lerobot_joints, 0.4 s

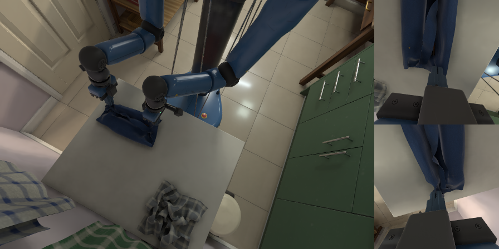R joints 5 -1 120 1 -107 -94, 453 -241 838, 21 0 -98, 98 1 21, 2. L joints -37 10 106 -6 -108 -55, 440 -28 835, 17 0 -99, -99 0 -17, 1. Torso joints 635. Base. Camera 605 140 1521, -30 -6 -95, -45 89 8
{"right_j1.pos": 4.5, "right_j2.pos": -0.8, "right_j3.pos": 119.8, "right_j4.pos": 1.1, "right_j5.pos": -107.0, "right_j6.pos": -94.4, "right_grip.pos": 2, "left_j1.pos": -37.1, "left_j2.pos": 10.5, "left_j3.pos": 105.6, "left_j4.pos": -6.1, "left_j5.pos": -108.1, "left_j6.pos": -55.2, "left_grip.pos": 1, "t1.pos": 634.6, "forward.pos": 0.0, "left.pos": 0.0, "turn_left.pos": 0.0}

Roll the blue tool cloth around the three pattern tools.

{"right_j1.pos": 4.5, "right_j2.pos": -0.2, "right_j3.pos": 121.8, "right_j4.pos": 1.1, "right_j5.pos": -107.1, "right_j6.pos": -93.9, "right_grip.pos": 0, "left_j1.pos": -37.5, "left_j2.pos": 11.2, "left_j3.pos": 107.7, "left_j4.pos": -8.5, "left_j5.pos": -108.6, "left_j6.pos": -55.8, "left_grip.pos": 0, "t1.pos": 634.6, "forward.pos": -0.1, "left.pos": 0.0, "turn_left.pos": 0.0}
